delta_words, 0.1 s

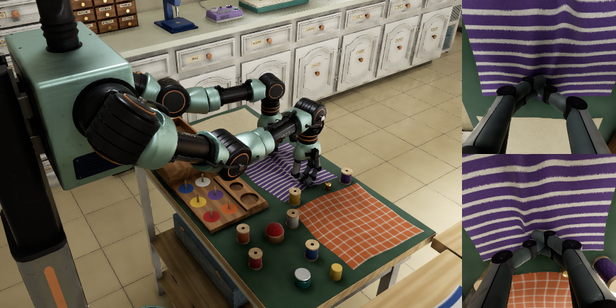R 205 812 1055, 1 100 1, 86 -1 51, 0, tips 0 1 142, 12 -3 144, -12 4 142. L 111 810 1222, 1 100 0, -86 1 -51, 0, tips 0 3 144, 12 2 146, -12 -9 146. Base. Camera 827, -1 56 83, 100 2 0

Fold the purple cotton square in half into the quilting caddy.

R up 6 near 1 tipaway 0t500514491i500486492m500494497 L left 2 up 5 near 1 tipaway 0t500478486i500516491m500519491 B500500500
